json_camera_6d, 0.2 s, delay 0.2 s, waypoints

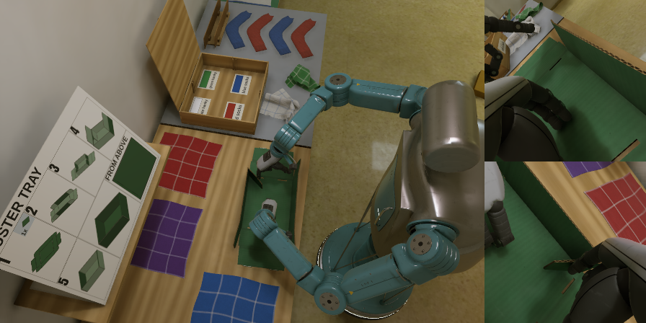R 116 48 1354, 34 49 80, -94 18 29, 71, tips 15 -12 123, 15 105 124, 6 44 75. L 97 209 1323, -1 52 86, -18 84 -51, 59, tips 15 -10 124, 22 -84 125, 4 -84 125. Base. Camera 1256, 0 -52 -85
{"right": {"position": [0.116, 0.048, 1.354], "rotation": [0.003, 0.856, -0.518, -0.939, 0.181, 0.294], "gripper": 0.071, "thumb": [0.015, -0.012, 0.123], "index": [0.015, 0.105, 0.124], "middle": [0.006, 0.044, 0.075]}, "left": {"position": [0.097, 0.209, 1.323], "rotation": [0.985, 0.153, -0.085, -0.175, 0.842, -0.510], "gripper": 0.059, "thumb": [0.015, -0.010, 0.124], "index": [0.022, -0.084, 0.125], "middle": [0.004, -0.084, 0.125]}, "base": [0.000, 0.000, 0.000]}

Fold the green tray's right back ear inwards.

{"right": {"position": [0.094, 0.066, 1.350], "rotation": [0.006, 0.854, -0.520, -0.943, 0.178, 0.282], "gripper": 0.071, "thumb": [0.015, -0.012, 0.123], "index": [0.016, 0.103, 0.124], "middle": [0.007, 0.044, 0.075]}, "left": {"position": [0.097, 0.213, 1.329], "rotation": [0.984, 0.150, -0.094, -0.177, 0.836, -0.519], "gripper": 0.054, "thumb": [0.014, -0.014, 0.125], "index": [0.021, -0.083, 0.125], "middle": [0.005, -0.084, 0.126]}, "base": [0.001, 0.000, 0.000]}
